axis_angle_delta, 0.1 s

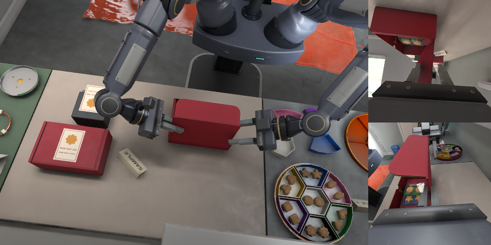R 596 -206 136, -8 87 -49, 100 9 1, 6. L 583 -42 139, 8 -86 -50, 100 10 0, 45. Base. Camera 896 -189 811, -43 -1 -90, -17 98 7

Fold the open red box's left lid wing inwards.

right position: -0.1 -0.1 -0.7; rotation: -0.93 0.38 -0.02 1.2; gripper: 0.0
left position: 0.0 -1.2 -0.1; rotation: -0.04 0.06 -1.00 1.9; gripper: 1.2
base: 0.0 0.0 0.0
